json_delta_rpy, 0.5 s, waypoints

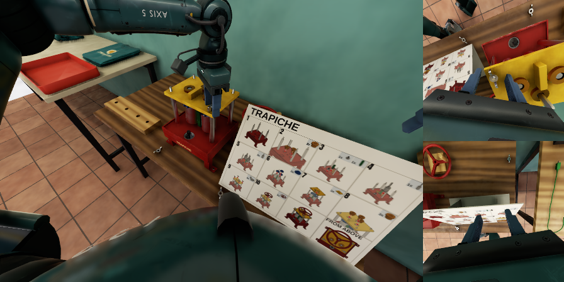R 333 -343 351, 24 -8 -97, -34 -94 0, 50. L 484 48 261, -1 0 -100, 89 45 -1, 52. Base. Head 6 48. Camera 107 8 532, 67 7 -74, 11 -99 0

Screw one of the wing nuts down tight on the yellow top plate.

{"right": {"position": {"x": 0.1, "y": 0.0, "z": 0.0}}, "left": {"position": {"x": 0.0, "y": 0.3, "z": 0.0}, "rotation": {"roll": 0.1, "pitch": 0.0, "yaw": 63.2}}, "head": {"pan": 0.2, "tilt": 0.0}}
